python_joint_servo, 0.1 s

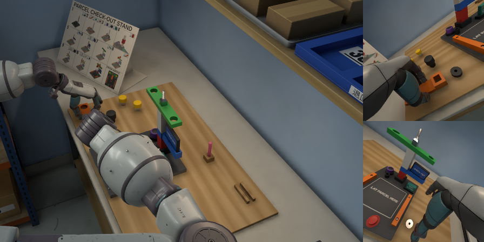R joints 102 22 -90 128 43 -101 100, 543 97 146, 0 0 -100, 100 1 0, 86, tips 21 -14 152, 22 129 153, 9 55 94. L joints -14 58 32 121 56 -57 12, 503 555 34, 4 0 -100, -100 1 -4, 32, tips 21 -29 153, 31 -81 155, 6 -82 154. Torso joints 481. Base. Camera 268 -699 1057, 35 67 -65, 90 -44 3
right.servo_j([1.789, 0.391, -1.573, 2.230, 0.758, -1.761, 1.751])
right.gripper.move(0.086)
right.move_thumb(0.021, -0.014, 0.152)
right.move_index(0.022, 0.129, 0.153)
right.move_middle(0.009, 0.055, 0.094)
left.servo_j([-0.248, 1.007, 0.567, 2.103, 0.977, -0.990, 0.211])
left.gripper.move(0.032)
left.move_thumb(0.021, -0.029, 0.153)
left.move_index(0.031, -0.081, 0.155)
left.move_middle(0.006, -0.082, 0.154)
torso.move(0.481)
base.move(0.000, 0.000, 0.000)

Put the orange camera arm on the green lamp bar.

right.gripper.move(0.076)
right.move_thumb(0.021, -0.005, 0.153)
right.move_index(0.022, 0.124, 0.154)
right.move_middle(0.009, 0.055, 0.093)
left.servo_j([-0.243, 1.009, 0.578, 2.123, 0.965, -1.016, 0.244])
left.gripper.move(0.017)
left.move_thumb(0.026, -0.062, 0.143)
left.move_index(0.030, -0.059, 0.148)
left.move_middle(0.007, -0.072, 0.150)
